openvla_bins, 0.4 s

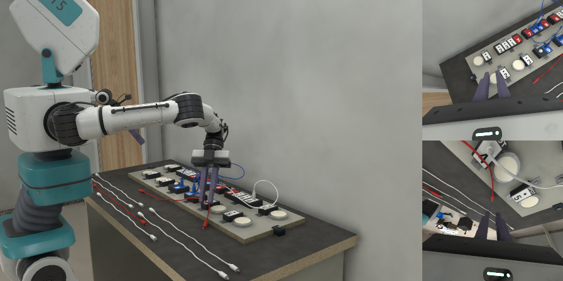R -16 193 1295, -13 92 -37, 96 2 -29, 19. L -320 3 1825, 59 76 27, 19 20 -96, 19. Base. Camera 554, -3 -98 -21

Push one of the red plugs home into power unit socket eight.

127 155 134 109 123 135 37 128 128 128 128 128 128 37 128 128 128
